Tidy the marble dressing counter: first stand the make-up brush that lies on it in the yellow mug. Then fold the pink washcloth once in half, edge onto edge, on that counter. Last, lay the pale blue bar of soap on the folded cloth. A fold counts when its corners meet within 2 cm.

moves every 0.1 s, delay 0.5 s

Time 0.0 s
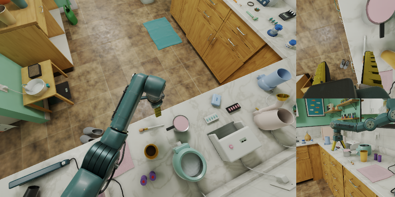C569 R506661301500600500541500409092e464605239

hold
B496500505
B487500517
B475500534
B463501549
B455503560
B450506566
B450508567
B454509563
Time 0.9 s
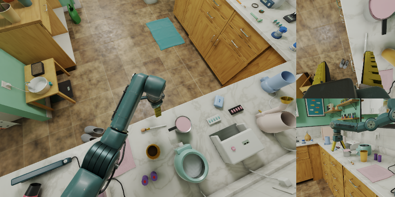C569 R501662304500600500544500410092e461606241

B462510555
B472509544
B482506528
B493503511
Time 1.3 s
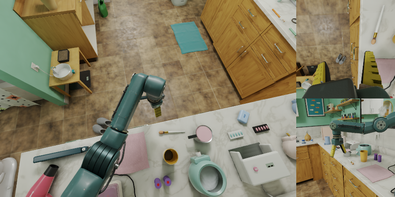C569 R504662301500600500543500410092e467606238

hold
hold
hold
hold
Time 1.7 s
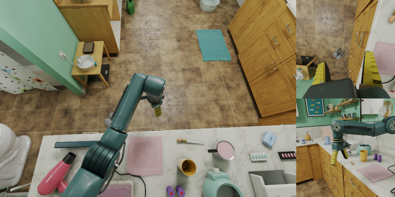C569 R500658306500600500542500409092e459602244

hold
R512501488500505498460
R524502476500510496460
R533503467501513496460
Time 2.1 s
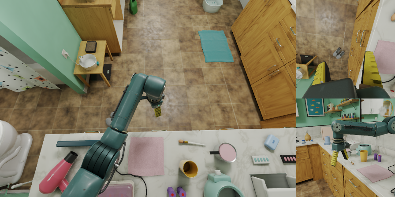C569 R505663304500600500541500409092e463607242

R537502465501514495460
R539503462500515494468
R539503462500516494500
R538506462501515494500
R538509463500514494500
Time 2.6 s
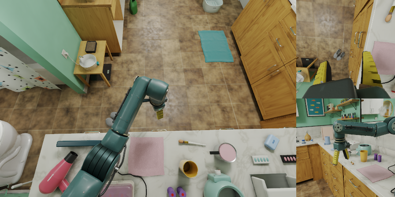C569 R510663299503600500535499406079e463608240

R537515463500513495500
R536519465500511495500
R532522468500509496500
R528523473500507496500
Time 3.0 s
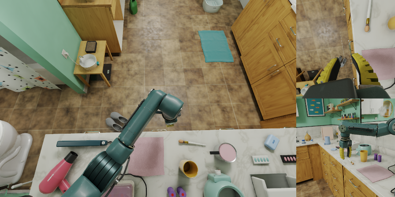C569 R529662280510600500511499401035e467607231

R521519479500505497500
R514514486500503498500
R508507494
hold
